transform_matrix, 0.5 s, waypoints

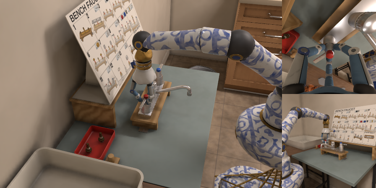R 612 52 139, -4 5 -100, -99 -15 3, 26, tips 0 -20 147, 18 11 146, -18 11 147. Base. Camera 463 954 871, 14 -78 -61, -99 -17 -2
matrix: 0.144 -0.989 -0.037 0.612 -0.988 -0.146 0.047 0.052 -0.052 0.029 -0.998 0.139; gripper: 0.026; thumb: 0.000 -0.020 0.147; index: 0.018 0.011 0.146; middle: -0.018 0.011 0.147
base: 0.000 0.000 0.000

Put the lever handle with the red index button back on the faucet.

matrix: 0.144 -0.989 -0.031 0.599 -0.988 -0.146 0.042 0.051 -0.046 0.024 -0.999 0.192; gripper: 0.080; thumb: 0.000 -0.048 0.147; index: 0.042 0.024 0.146; middle: -0.042 0.024 0.146
